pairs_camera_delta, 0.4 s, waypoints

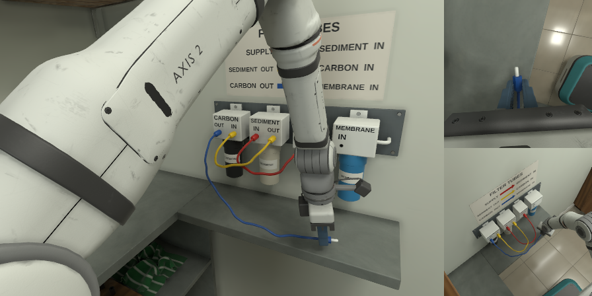R 240 211 651, 23 87 43, -22 48 -85, 14. Camera 483, -6 -93 -35

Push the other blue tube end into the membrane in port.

position x=+5 y=-71 z=-26 rotation rx=-4.4 ry=-25.6 rz=-9.5 grip=-14
